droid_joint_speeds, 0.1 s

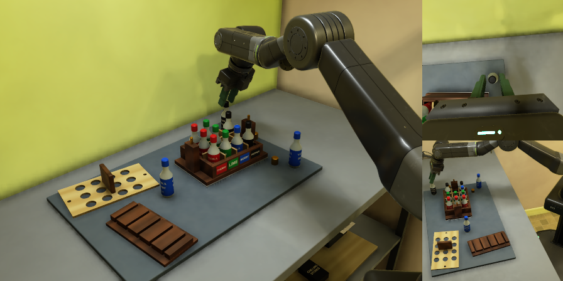R joints 59 72 23 8 62 -20, 454 -738 123, 30 -27 -92, -67 -74 0, 30. Torso joints 507. Base. Camera 396 431 621, 8 -87 -48, -100 -8 -2

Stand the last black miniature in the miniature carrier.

[0.00, 0.01, 0.03, 0.00, -0.03, 0.00, 0.72, 0.000, 0.000, 0.000, 0.00]
